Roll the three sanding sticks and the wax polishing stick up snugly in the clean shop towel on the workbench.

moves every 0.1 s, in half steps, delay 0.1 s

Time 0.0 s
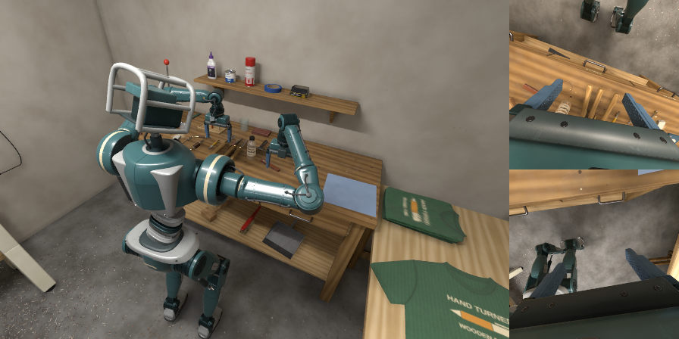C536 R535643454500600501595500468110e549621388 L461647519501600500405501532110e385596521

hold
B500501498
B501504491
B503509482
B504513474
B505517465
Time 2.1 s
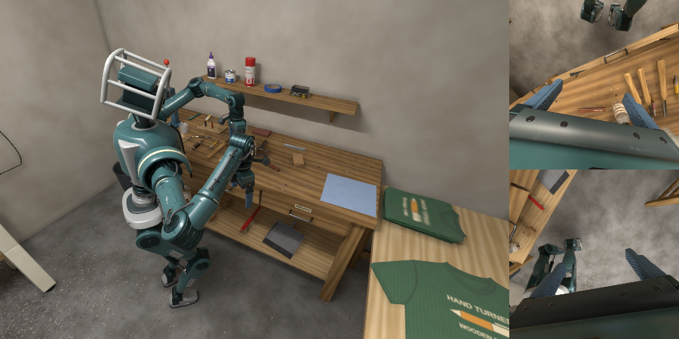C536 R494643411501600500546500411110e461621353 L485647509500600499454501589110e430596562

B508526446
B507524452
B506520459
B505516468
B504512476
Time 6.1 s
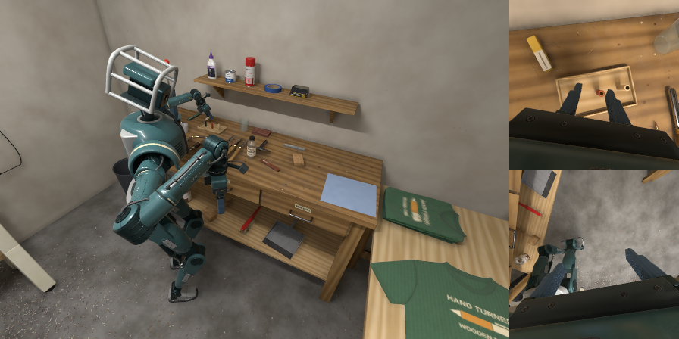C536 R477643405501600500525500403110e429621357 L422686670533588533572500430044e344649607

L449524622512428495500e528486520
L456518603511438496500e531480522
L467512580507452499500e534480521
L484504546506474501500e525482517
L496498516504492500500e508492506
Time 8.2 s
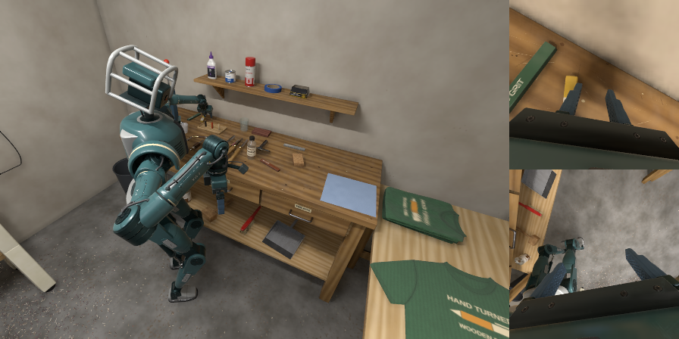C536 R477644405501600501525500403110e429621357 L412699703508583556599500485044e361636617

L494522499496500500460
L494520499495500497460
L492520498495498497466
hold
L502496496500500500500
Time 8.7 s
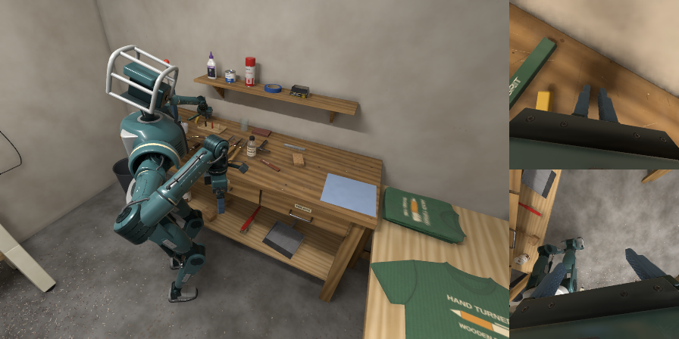C536 R477643406501600500525500403110e429622357 L411703703508584554599500485012e361637617

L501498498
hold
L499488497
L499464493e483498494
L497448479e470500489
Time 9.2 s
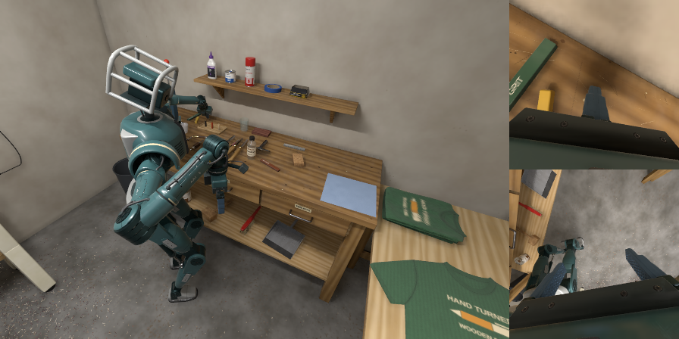C536 R477643405501600500525500403110e429622357 L411700702508584554599500485000e360637617

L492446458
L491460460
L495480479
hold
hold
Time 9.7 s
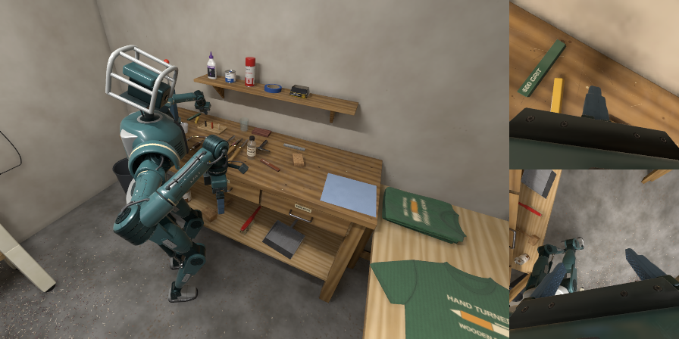C536 R477643405501600500525500403110e429621357 L410690695508584554599500485000e352638613

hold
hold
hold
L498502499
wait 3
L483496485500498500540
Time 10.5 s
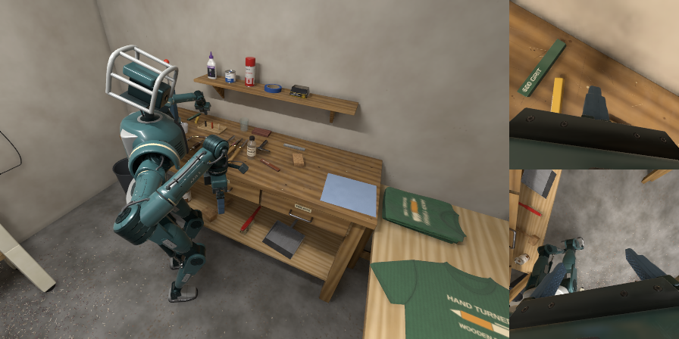C536 R477643405501600500525500403110e429621357 L409691695508584554599500485000e352638613

L461490470500496500500
L438490458500490500500
L428496456500486500500e437524456
L434506463500486500500e452522463
L449512472498486499500e462514468
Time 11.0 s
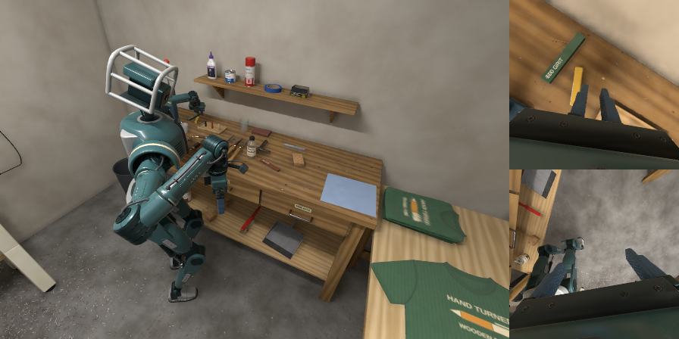C536 R477643405501600500525500403110e429621357 L398689687504584555600500492027e340642606

L470510483
L490504493500496500500
hold
hold
L501516521
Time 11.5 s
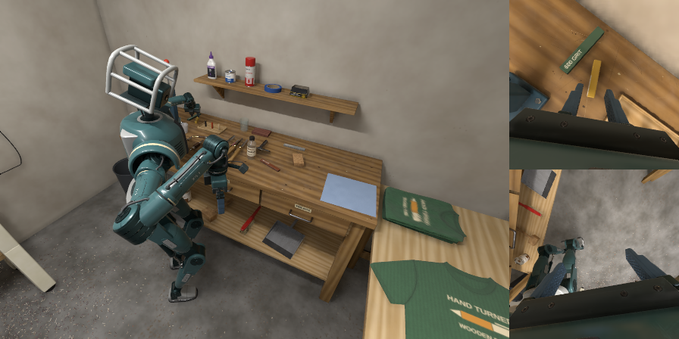C536 R477643405501600500525500403110e429621357 L391690683501584555600500499040e335644602

L499532538
L501538538
L500536527
L500534513500502500500e512506508
L500532504e505506503
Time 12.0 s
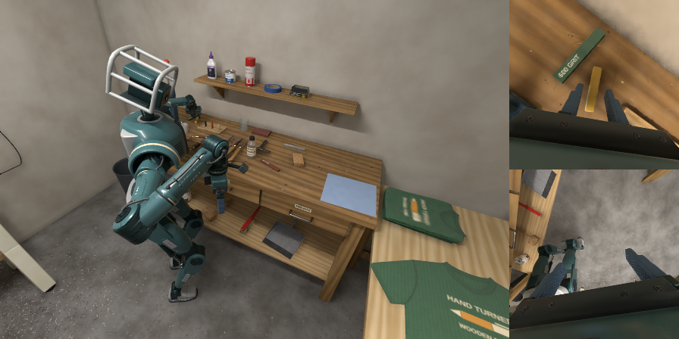C536 R477643405501600500525500403110e429621357 L391698690501584555600500499040e340643605

L500518500e502504501
L500506500
hold
L500500500500500500460
hold
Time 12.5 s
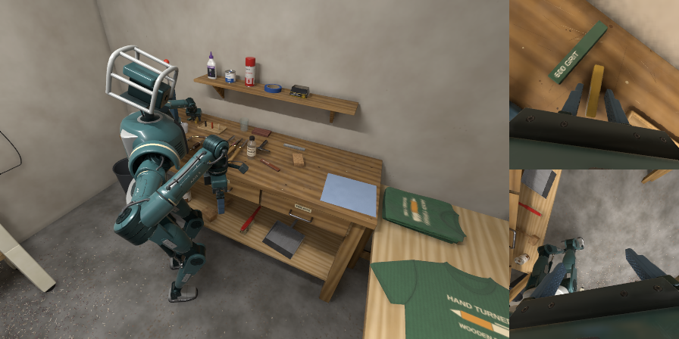C536 R477643405501600500525500403110e429622357 L391702691501584555600500498040e341644606

hold
hold
hold
hold
L500496500
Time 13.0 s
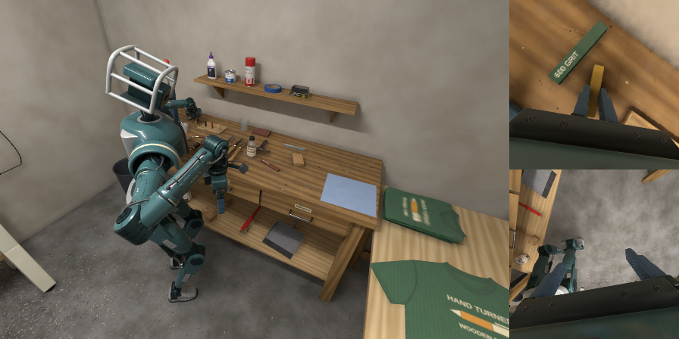C536 R477643405501600500525500403110e429622357 L391702691501584555600500498017e341644606

L500476496
L500454487
L498446468
L498452454e473506478
L498470468
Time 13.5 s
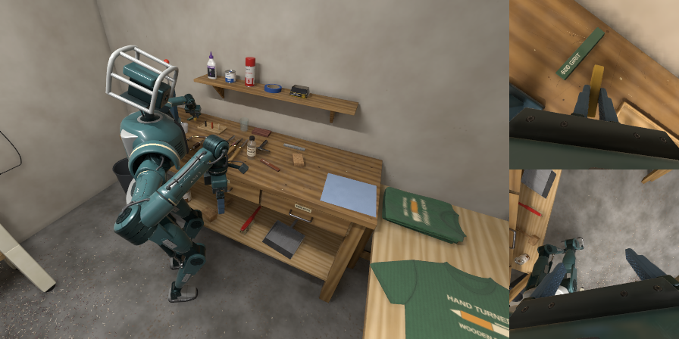C536 R477643405501600500525500403110e429622357 L390693686501584555600500498017e338643604

hold
L500500500
hold
L502496496
L515478478500498500500
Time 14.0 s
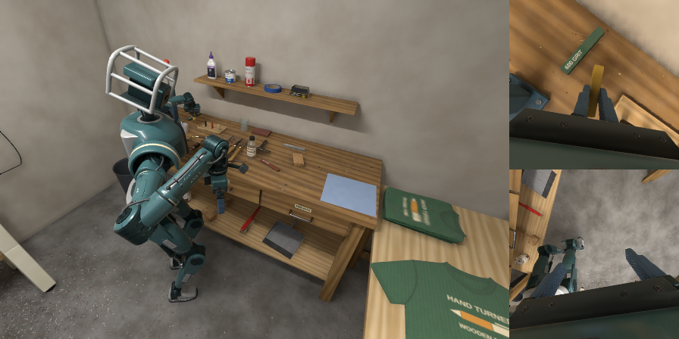C536 R477643405501600500525500403110e429622357 L390690683501584554600500498017e335644602

L531460460500494500500
L553448442501492503500
L573444429501490503500e530488526
L591454429499488502500e552488539
Re498498499 L604470433499488502500e571478551
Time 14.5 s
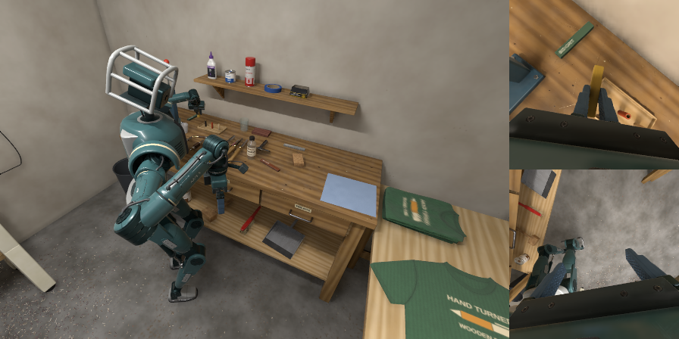C536 R477643405501600500525500403110e429621357 L407678667496583555600500506017e341641607

L612488440499488502500e587466554
L616502441500486500500e601462552
L614508445500486500500
L612514444498486499500
L612514444499486497500
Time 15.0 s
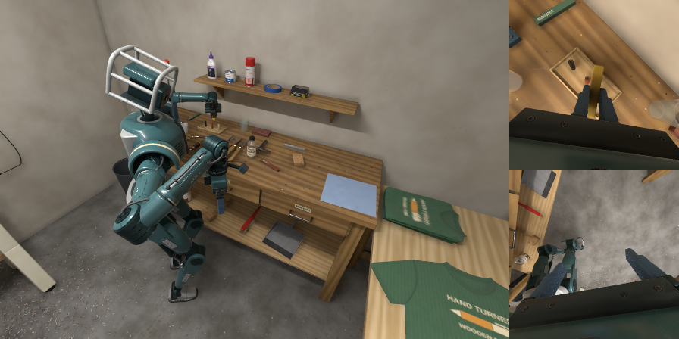C536 R477643405501600500525500403110e429621357 L435677654490583554599501517017e362633618

L611516443501486498500
L595514449500488500500
L570510459498490499500e588478494
L539504475
L512500493
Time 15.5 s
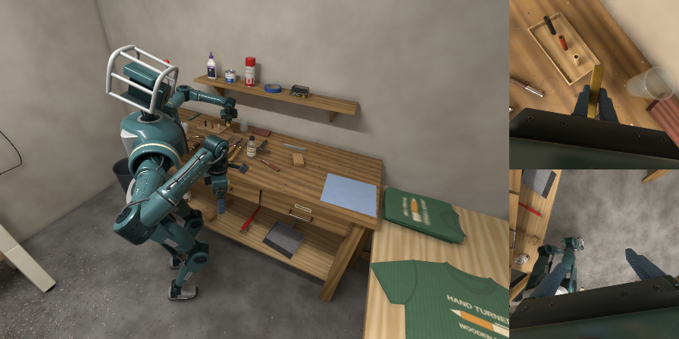C536 R477643405501600500525500403110e429621357 L459681641484584552596501528017e393625621

hold
hold
B501499499
B507495492
B519487478
